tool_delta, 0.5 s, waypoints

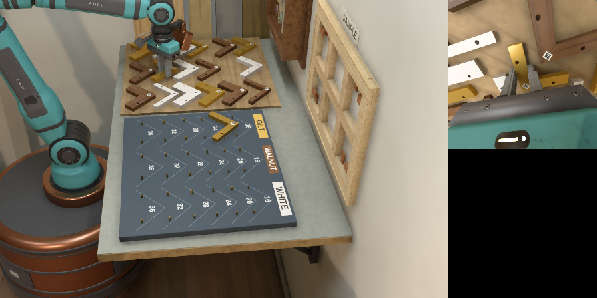R -196 919 1568, 0 100 0, -74 0 67, 23. Camera 946, 0 62 78, 100 0 0

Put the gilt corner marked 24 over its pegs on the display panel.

R519456450500500499477
